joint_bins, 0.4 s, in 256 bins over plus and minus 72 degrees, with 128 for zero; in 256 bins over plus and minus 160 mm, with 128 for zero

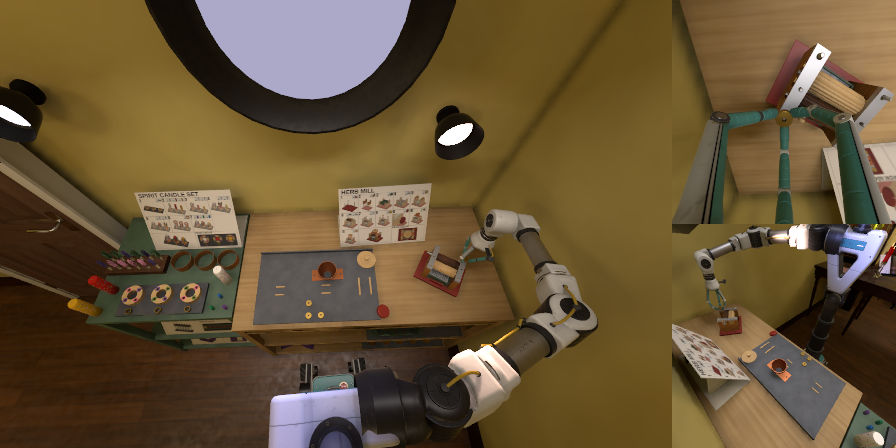R joints 71 73 -87 61 -88 74 114, 500 -608 129, 0 0 -100, 59 81 0, 20, tips 0 -16 198, 15 8 199, -13 9 198. Torso joints 523. Base. Camera 45 -19 1185, 54 -4 -84, -8 -100 -1

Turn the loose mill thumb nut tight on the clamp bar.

127 128 130 128 127 129 196 24 128 129 128 126 127 127 130 127 128 128 128 128 128
